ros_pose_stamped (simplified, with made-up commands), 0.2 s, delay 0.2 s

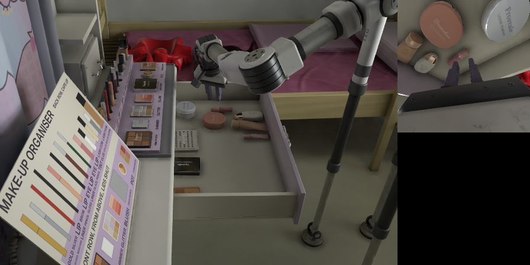R 570 -312 72, -18 -21 -96, 82 -58 -3, 23. Base. Camera 884 899 804, -17 -80 -58, -98 20 2
pose: {position: {x: 0.5696, y: -0.3124, z: 0.0719}, orientation: {x: 0.879, y: 0.457, z: -0.128, w: 0.050}}
gripper: {position: 0.0235}
base: {forward: 0.0000, left: 0.0000, turn_left: 0.000}

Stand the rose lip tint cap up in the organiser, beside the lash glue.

pose: {position: {x: 0.5631, y: -0.3210, z: 0.0576}, orientation: {x: 0.962, y: 0.113, z: -0.250, w: -0.005}}
